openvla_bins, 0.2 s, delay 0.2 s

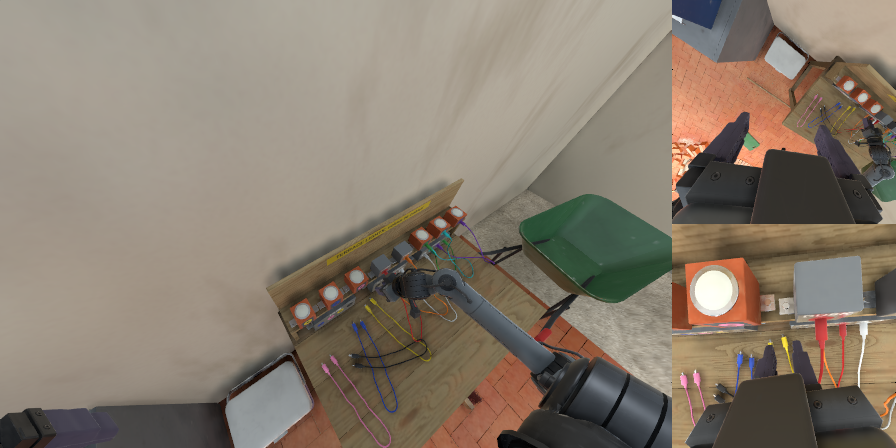R 171 235 824, -28 29 92, 77 -50 39, 25. L -265 238 197, 0 61 79, 53 -67 52, 94. Base. Camera 954, 0 -61 -79

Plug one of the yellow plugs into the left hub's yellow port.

127 140 142 130 123 124 69 128 128 128 128 128 128 255 128 128 128
